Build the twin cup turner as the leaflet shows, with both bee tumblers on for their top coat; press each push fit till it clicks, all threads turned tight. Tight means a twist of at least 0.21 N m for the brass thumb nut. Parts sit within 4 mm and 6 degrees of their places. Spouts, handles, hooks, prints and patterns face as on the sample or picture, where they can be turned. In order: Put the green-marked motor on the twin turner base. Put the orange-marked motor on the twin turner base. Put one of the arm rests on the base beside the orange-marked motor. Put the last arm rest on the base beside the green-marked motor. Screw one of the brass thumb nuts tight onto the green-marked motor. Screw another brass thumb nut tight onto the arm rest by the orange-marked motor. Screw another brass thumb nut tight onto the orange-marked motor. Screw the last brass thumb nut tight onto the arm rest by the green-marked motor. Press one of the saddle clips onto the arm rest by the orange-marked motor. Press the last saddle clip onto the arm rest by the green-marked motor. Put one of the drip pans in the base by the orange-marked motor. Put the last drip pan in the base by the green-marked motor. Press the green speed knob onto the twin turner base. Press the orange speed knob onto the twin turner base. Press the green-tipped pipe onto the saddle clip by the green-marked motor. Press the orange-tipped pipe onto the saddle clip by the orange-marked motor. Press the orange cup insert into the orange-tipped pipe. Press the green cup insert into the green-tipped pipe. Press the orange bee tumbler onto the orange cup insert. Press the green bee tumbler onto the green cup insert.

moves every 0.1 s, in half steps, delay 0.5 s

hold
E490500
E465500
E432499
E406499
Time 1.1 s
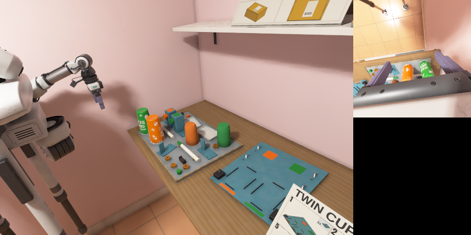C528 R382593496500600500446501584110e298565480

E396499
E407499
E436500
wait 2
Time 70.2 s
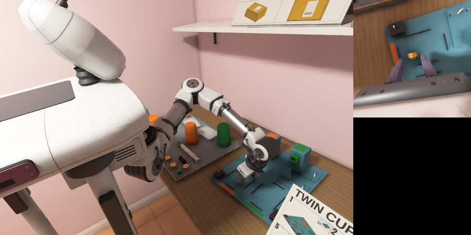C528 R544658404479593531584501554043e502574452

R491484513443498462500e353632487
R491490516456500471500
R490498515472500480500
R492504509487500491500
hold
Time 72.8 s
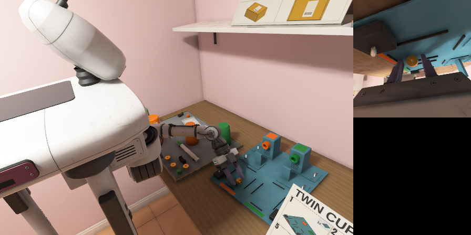C528 R542666407533577445585501553038e435624464

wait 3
R500478500
R500454500503500503500
R500444500515500508500
R501452499528500517500e558404525
R501476499540500525500e586380523
R503498497548500530500
R501510496553500534500
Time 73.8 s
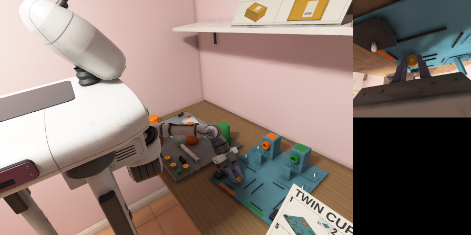C528 R542663407533577445585501553026e435623464

R503512497556500536500
R503514500559500536500e659404460
R501514501559500536500e658420443
R499514501559500536500e652440429
R497512503559500536500
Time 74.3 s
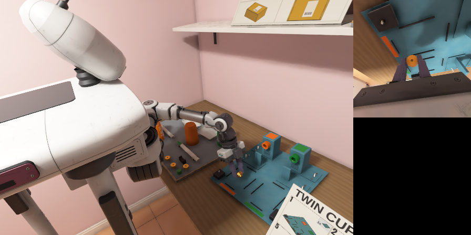C528 R543656406515595474585501553026e452599469

R497510503559502536500
R497512503557502535500
R499514501550500531500
R499516499540500525500e578524430
R499510499522500514500e543514458
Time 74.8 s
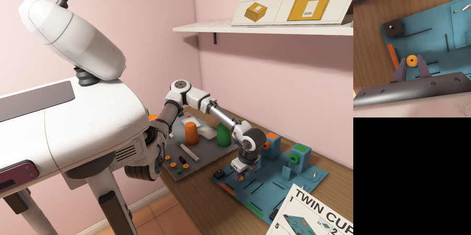C528 R543660406482594527584501554026e493576458

Re513508488
R499500501500500500500
hold
hold
R501504499
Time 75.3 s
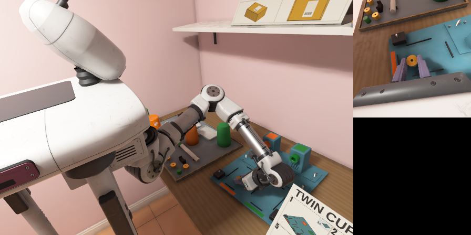C528 R542664406459565564584500554026e523578436

R500508500
R500510500
R500510500
R500508500
R500506500
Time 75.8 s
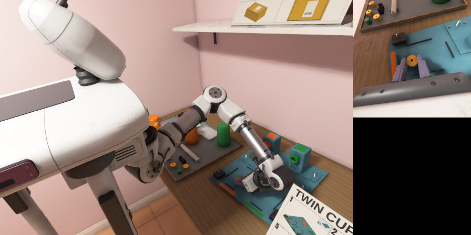C528 R542664407459564565584500554026e524579435

R500500500
hold
hold
hold
hold
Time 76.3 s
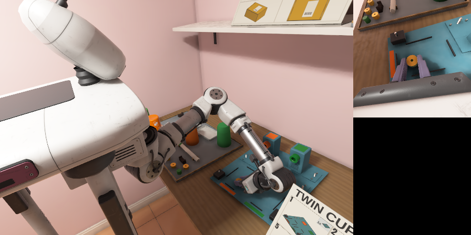C528 R542666407459564565584500554026e525581434

hold
R500500500500500500517
hold
hold
hold
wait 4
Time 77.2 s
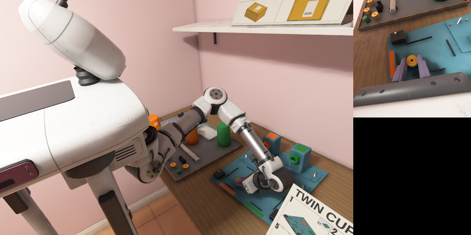C528 R542666407459564565584500554026e525581435

R504482493e503474484
R508464485499500499500e503450473
R510458482490500494500e487448491
R508464488479500487500
R503478497466500478500
R497490503456500471500e409490585
R496492504450500469500e388518601
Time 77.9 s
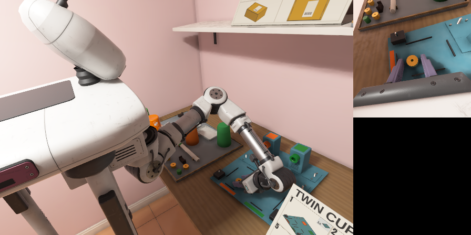C528 R542665406459564565584500554043e525579433

R496490504450500469500e381528595
R497492506459500474500e395522570
R497496506471500482500
R497500503484500491500
hold
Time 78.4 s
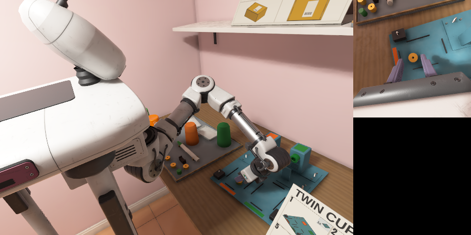C528 R544657404471583547584499553043e512569442

R500500500
hold
R500504503
R499518504
R499534504
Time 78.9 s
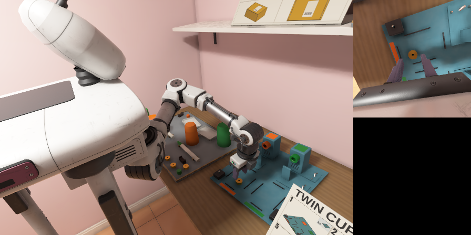C528 R543655405489598518585500553043e489575459

R499542504
R499542504
R499532501
R499522501
R500512500e505498497
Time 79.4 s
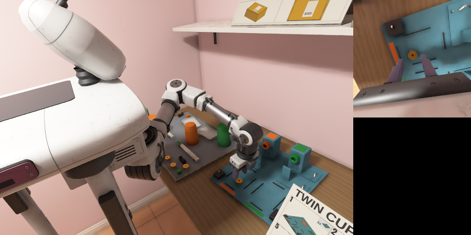C528 R543657406489598517584500554043e489576459

Re505498497
hold
R500500500500498500460
R500500500500498500460
R500500500500500500460
